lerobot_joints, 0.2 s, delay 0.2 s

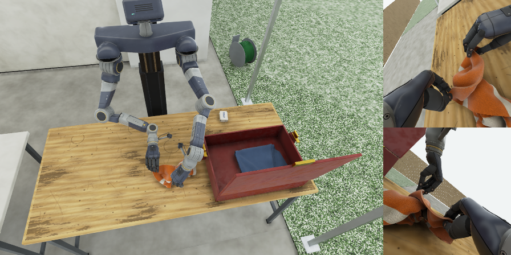R joints 30 32 -100 80 -52 -65 100, 562 -41 68, 67 -4 -74, 74 -5 67, 0, tips 16 46 121, 19 60 126, 4 58 125, -13 53 122, -28 55 109. L joints 8 69 -67 29 84 -63 -55, 654 75 85, -5 13 -99, -40 91 14, 0, tips 18 -45 122, 20 -61 126, 5 -57 125, -12 -51 122, -27 -53 110. Torso joints 612. Base. Camera 1184 10 1262, -59 13 -80, 18 98 3
{"right_j1.pos": 30.5, "right_j2.pos": 31.9, "right_j3.pos": -99.8, "right_j4.pos": 80.2, "right_j5.pos": -52.2, "right_j6.pos": -64.8, "right_j7.pos": 100.1, "right_grip.pos": 0, "right_thumb_x.pos": 15.7, "right_thumb_y.pos": 45.8, "right_thumb_z.pos": 121.1, "right_index_x.pos": 19.2, "right_index_y.pos": 59.8, "right_index_z.pos": 125.6, "right_middle_x.pos": 3.6, "right_middle_y.pos": 57.6, "right_middle_z.pos": 124.6, "right_ring_x.pos": -12.6, "right_ring_y.pos": 53.0, "right_ring_z.pos": 121.6, "right_little_x.pos": -27.9, "right_little_y.pos": 55.0, "right_little_z.pos": 109.0, "left_j1.pos": 8.3, "left_j2.pos": 69.3, "left_j3.pos": -67.4, "left_j4.pos": 28.9, "left_j5.pos": 84.1, "left_j6.pos": -63.4, "left_j7.pos": -55.3, "left_grip.pos": 0, "left_thumb_x.pos": 17.7, "left_thumb_y.pos": -44.8, "left_thumb_z.pos": 121.7, "left_index_x.pos": 19.9, "left_index_y.pos": -61.2, "left_index_z.pos": 126.3, "left_middle_x.pos": 5.0, "left_middle_y.pos": -56.7, "left_middle_z.pos": 125.1, "left_ring_x.pos": -12.2, "left_ring_y.pos": -50.7, "left_ring_z.pos": 121.8, "left_little_x.pos": -27.5, "left_little_y.pos": -52.8, "left_little_z.pos": 109.6, "t1.pos": 611.8, "forward.pos": 0.0, "left.pos": 0.0, "turn_left.pos": 0.0}

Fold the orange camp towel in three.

{"right_j1.pos": 36.9, "right_j2.pos": 35.2, "right_j3.pos": -101.5, "right_j4.pos": 89.7, "right_j5.pos": -42.8, "right_j6.pos": -63.1, "right_j7.pos": 90.4, "right_grip.pos": 0, "right_thumb_x.pos": 20.7, "right_thumb_y.pos": 77.9, "right_thumb_z.pos": 101.0, "right_index_x.pos": 20.1, "right_index_y.pos": 34.9, "right_index_z.pos": 114.1, "right_middle_x.pos": 4.4, "right_middle_y.pos": 47.3, "right_middle_z.pos": 119.3, "right_ring_x.pos": -12.6, "right_ring_y.pos": 52.0, "right_ring_z.pos": 121.6, "right_little_x.pos": -27.9, "right_little_y.pos": 54.0, "right_little_z.pos": 109.0, "left_j1.pos": 15.2, "left_j2.pos": 68.2, "left_j3.pos": -69.0, "left_j4.pos": 43.4, "left_j5.pos": 80.0, "left_j6.pos": -62.6, "left_j7.pos": -41.6, "left_grip.pos": 0, "left_thumb_x.pos": 20.8, "left_thumb_y.pos": -77.9, "left_thumb_z.pos": 100.7, "left_index_x.pos": 19.5, "left_index_y.pos": -34.3, "left_index_z.pos": 113.8, "left_middle_x.pos": 5.0, "left_middle_y.pos": -44.7, "left_middle_z.pos": 119.0, "left_ring_x.pos": -12.2, "left_ring_y.pos": -50.6, "left_ring_z.pos": 121.8, "left_little_x.pos": -27.4, "left_little_y.pos": -52.8, "left_little_z.pos": 109.6, "t1.pos": 612.1, "forward.pos": 0.0, "left.pos": 0.2, "turn_left.pos": 0.0}
